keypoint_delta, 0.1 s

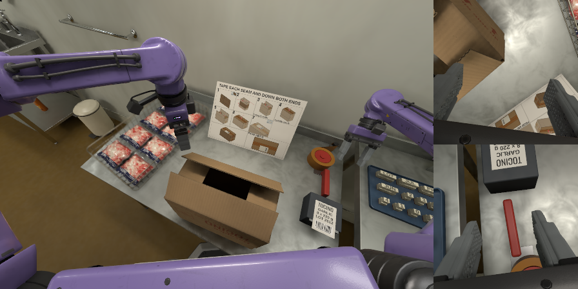R 498 530 315, -23 81 -53, -92 0 39, 59. L -102 375 316, 0 100 0, -26 0 97, 94. Base. Head -4 54. Camera 734, 0 81 59, 100 0 0

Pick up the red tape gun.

R503584503501501502500501501 L501500501499501500499501500 B500500500
